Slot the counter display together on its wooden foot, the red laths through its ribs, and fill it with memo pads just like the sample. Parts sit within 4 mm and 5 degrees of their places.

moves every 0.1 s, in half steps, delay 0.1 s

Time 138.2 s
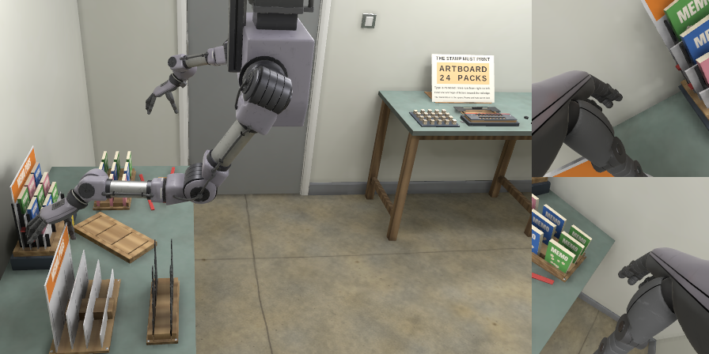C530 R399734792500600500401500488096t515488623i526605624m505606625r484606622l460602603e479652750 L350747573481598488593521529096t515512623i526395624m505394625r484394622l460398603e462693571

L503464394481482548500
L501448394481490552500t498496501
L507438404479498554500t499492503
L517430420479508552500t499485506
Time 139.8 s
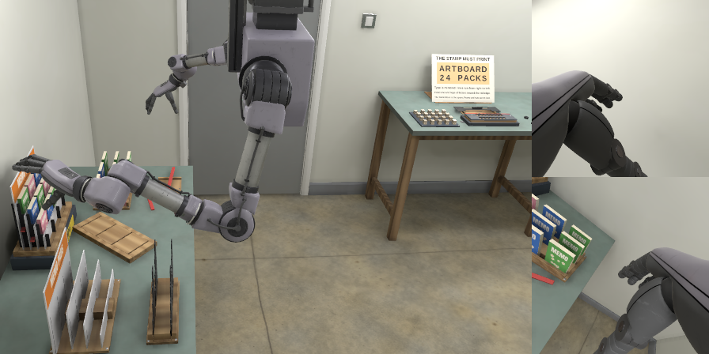C530 R399734792500600500401500488096t515488623i526605624m505606625r484606622l460602603e479652750 L362681540419557510550577461096t515512623i526395624m505394625r484394622l460398603e488699536

L547468443486476468500
L547466441490470474500
L545464443492468480500
L541466448496468484500
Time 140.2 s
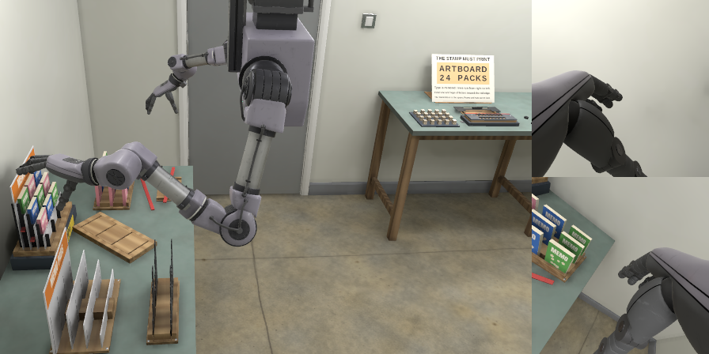C530 R399734792500600500401500488096t515488623i526605624m505606625r484606622l460602603e479652750 L373675527435575492572559463096t515512623i526395624m505394625r484394622l460398603e489696527

L537468456498470490500
L532472464498474494500
L526476470498478496500
L516484482500484498500
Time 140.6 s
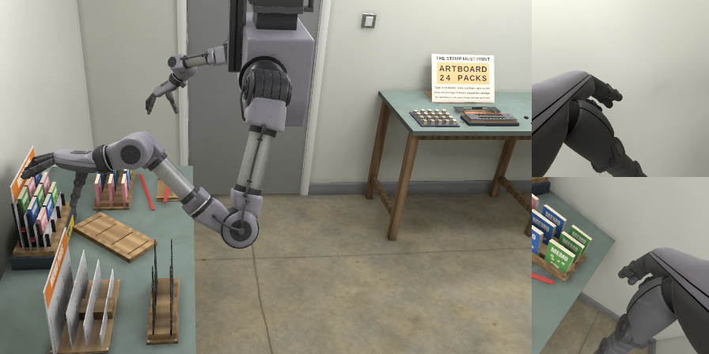C530 R399734792500600500401500488096t515488623i526605624m505606625r484606622l460602603e479652750 L382668516445580477583551480096t515512623i526395624m505394625r484394622l460398603e490693522

L508492492
L502498498
hold
hold
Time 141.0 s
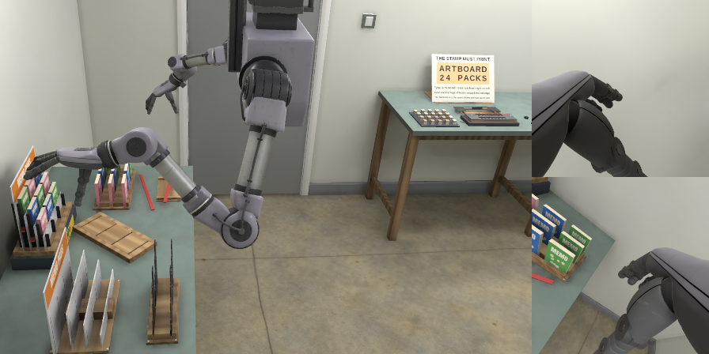C530 R399734792500600500401500488096t515488623i526605624m505606625r484606622l460602603e479652750 L384665514447581473585551486096t515512623i526395624m505394625r484394622l460398603e490693521

hold
Lt500502500i500497499m500499500
Lt500509496i501489494m500493496r500497498l500499499
Lt500517491i502482489m500484490r499492496l499493496
Lt500521487i502479485m500478484r498484489l497487490
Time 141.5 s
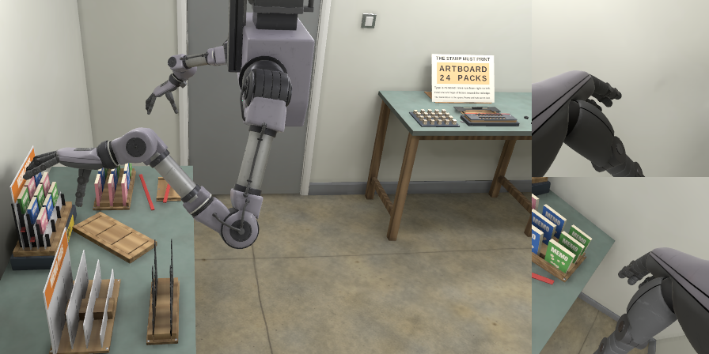C530 R399734792500600500401500488096t515488623i526605624m505606625r484606622l460602603e479652750 L384666514447581473585551485096t515518621i527389622m505390623r484392621l460398603e490693521

Lt501516488i502482485m500484487r498477483l495480482
Lr498483486l496482482
Lt500504496i501495493m500494494
Lr500497496
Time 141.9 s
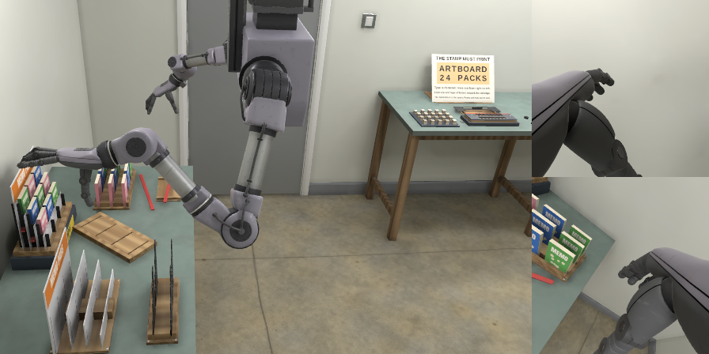C530 R399734792500600500401500488096t515488623i526605624m505606625r484606622l460602603e479652750 L384666514447581473585551485096t516537608i529369607m505371608r481369604l456379587e490693521

Lr500498498l499497496
R492492490 Lm500499500
R480480476502500500500
R463464456506498500500
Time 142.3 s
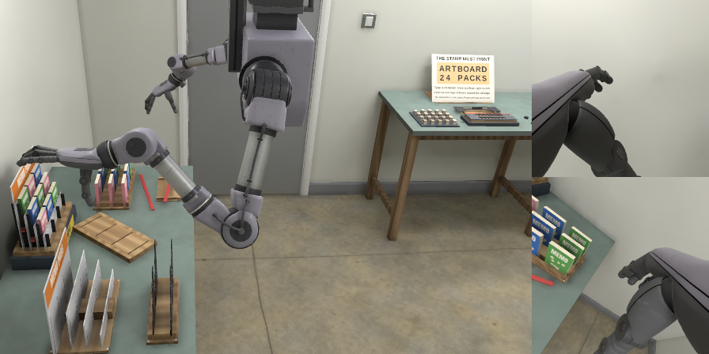C530 R397733790500600500401500488096t515488623i526605624m505606625r484606622l460602603e479651750 L384666514447581473585551485096t515538607i529368604m505366605r481367602l455375581e490693521

R447450433506498502500
R435440419506498504500
R431436413508496504500
R433438415508496506500
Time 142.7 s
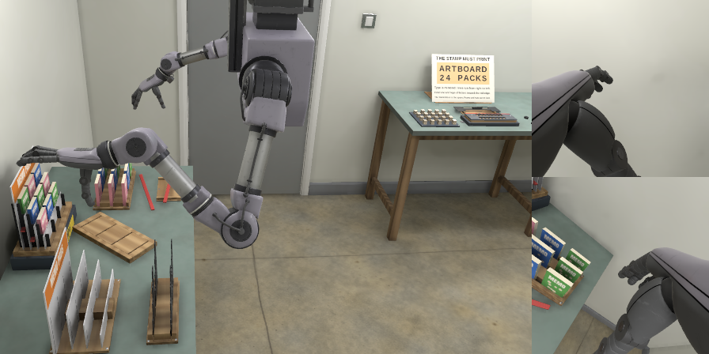C530 R385722776499600506401499487096t515488623i526605624m505606625r484606622l460602603e481643753 L384666514447581473585551485096t515538607i529368604m505366605r481367602l455375581e490693521

R433438411508496510500
R439438411508496514500
R445436409510494518500
R455438407508492520500
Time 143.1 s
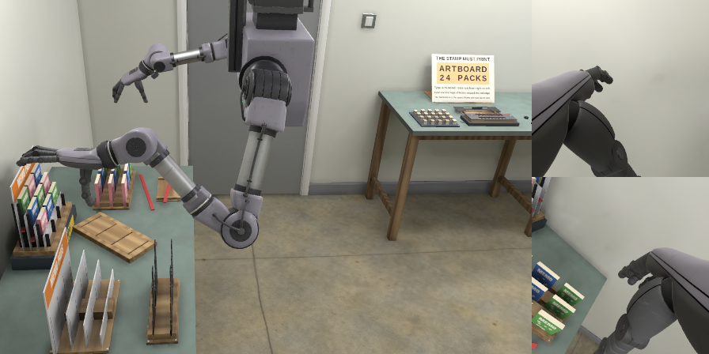C530 R371708757490599512402493483096t515488623i526605624m505606625r484606622l460602603e480647752 L384665514447581473585551485096t515538607i529368604m505366605r481367602l455375581e489693521

R463436400508492524500
R475436398506492524500
R485438396506492524500
R491438396504490524500
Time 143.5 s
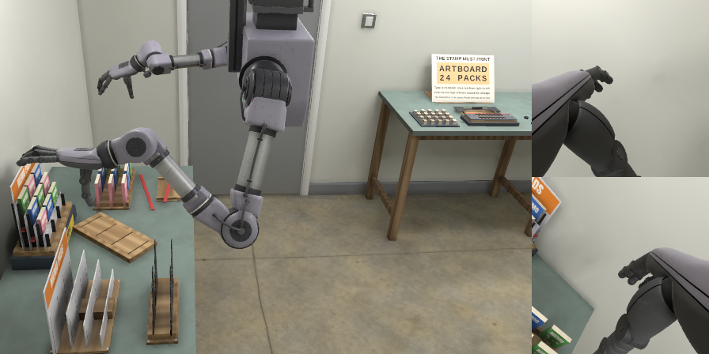C530 R364693735473595517405477477096t515488623i526605624m505606625r484606622l460602603e480654749 L384666514447581473585551485096t515538607i529368604m505366605r481367602l455375581e489693521

R495438394502490524500
R499436392502492524500
R503438394502494522500
R505436394500494520500
